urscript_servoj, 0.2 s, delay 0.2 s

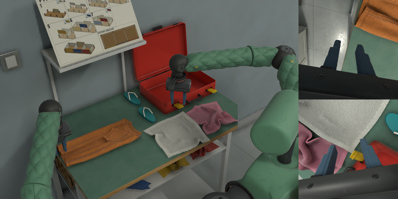R joints 104 38 -92 108 -78 93 -62, 719 -85 946, 0 0 -100, 74 68 0, 46. L joints 93 68 -79 99 93 -103 32, 754 509 928, 0 0 -100, 1 -100 0, 30. Torso joints 463. Camera -408 791 1978, 69 -43 -58, -55 -83 -3
servoj([1.8221, 0.6577, -1.6009, 1.8820, -1.3529, 1.6235, -1.0845]) # right
rq_move(149) # right
servoj([1.6169, 1.1788, -1.3828, 1.7192, 1.6224, -1.7911, 0.5551]) # left
rq_move(186) # left
set_torso([0.463])

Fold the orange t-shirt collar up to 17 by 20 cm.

servoj([1.8034, 0.6748, -1.5774, 1.8883, -1.3645, 1.6417, -1.3550]) # right
servoj([1.5910, 1.1259, -1.3880, 1.6696, 1.5997, -1.7644, 0.5562]) # left
rq_move(191) # left
